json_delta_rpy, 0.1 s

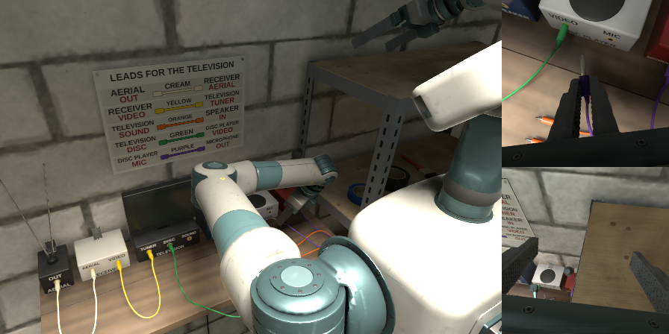R 551 -331 621, 79 14 -59, 7 -99 -14, 128. L 596 -119 69, 38 19 -90, 45 -89 0, 13. Base. Camera -127 425 817, 74 -43 -52, -48 -87 3

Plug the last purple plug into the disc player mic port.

{"left": {"position": {"x": 2.3, "y": -1.2, "z": -0.6}, "rotation": {"roll": -0.2, "pitch": 0.0, "yaw": -3.8}, "grip": 0.00}}
